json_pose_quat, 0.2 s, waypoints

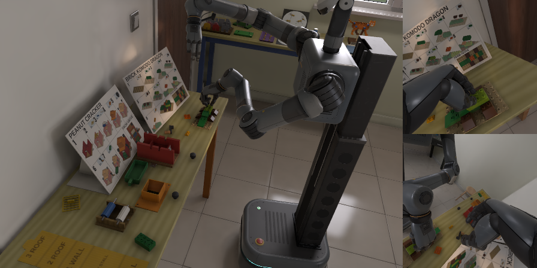R 578 -178 343, 1 0 -100, -12 99 0, 31, tips 17 23 124, 26 71 125, 6 70 124, -13 40 67. L 498 -225 76, -1 -13 -99, -98 20 -1, 5, tips 17 -35 124, 24 -55 125, 6 -58 125, -13 -40 67. Camera 424 1286 977, 5 -81 -59, -99 -12 7
{"right": {"position": [0.578, -0.178, 0.343], "rotation": [0.003, -0.062, 0.998, 0.001], "gripper": 0.031, "thumb": [0.017, 0.023, 0.124], "index": [0.026, 0.071, 0.125], "middle": [0.006, 0.070, 0.124], "ring": [-0.013, 0.040, 0.067]}, "left": {"position": [0.498, -0.225, 0.076], "rotation": [0.048, 0.631, -0.773, 0.047], "gripper": 0.005, "thumb": [0.017, -0.035, 0.124], "index": [0.024, -0.055, 0.125], "middle": [0.006, -0.058, 0.125], "ring": [-0.013, -0.040, 0.067]}}

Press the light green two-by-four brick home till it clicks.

{"right": {"position": [0.579, -0.178, 0.343], "index": [0.026, 0.071, 0.124], "middle": [0.006, 0.069, 0.124], "ring": [-0.013, 0.040, 0.066]}, "left": {"gripper": 0.000, "thumb": [0.017, -0.039, 0.124], "index": [0.024, -0.051, 0.125], "middle": [0.006, -0.052, 0.125]}}
